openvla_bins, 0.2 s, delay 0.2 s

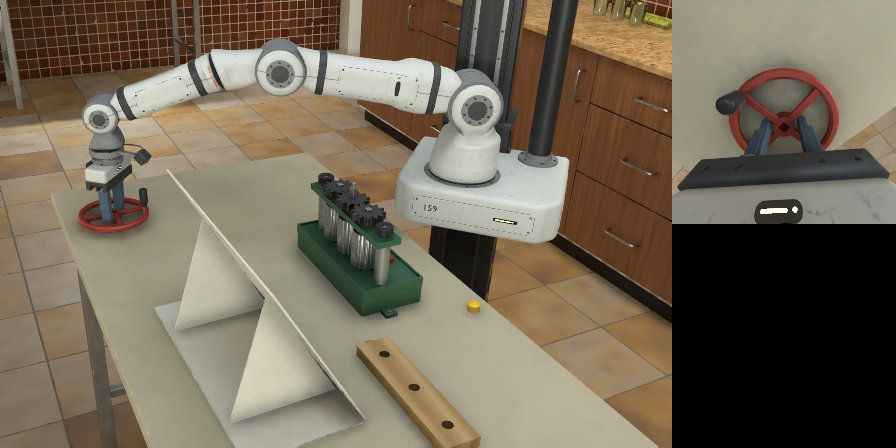R -481 -26 1634, -4 88 47, -25 44 -86, 38. Base. Camera 776, 4 -88 -47

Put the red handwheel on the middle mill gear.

129 125 126 128 127 128 0 128 128 128
